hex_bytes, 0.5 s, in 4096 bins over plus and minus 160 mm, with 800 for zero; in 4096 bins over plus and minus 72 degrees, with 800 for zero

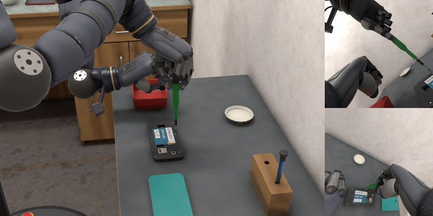R 24 464 788, 2 100 -7, 98 -4 -18, 1, tips 16 37 124, 15 61 125, 7 45 63, -10 43 56, -22 42 51. L 27 528 903, 85 49 20, -51 86 5, 0, tips 21 -44 81, 17 -48 124, 6 -44 74, -10 -40 66, -23 -38 60. Base. Camera 1489, 0 56 83, 100 1 0

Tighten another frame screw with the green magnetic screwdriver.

7E68198087A582C1F9FFF800800800800800800800800800800800800800800800800800800800800800FFF800800800800800800800800800800800800800800800800800800
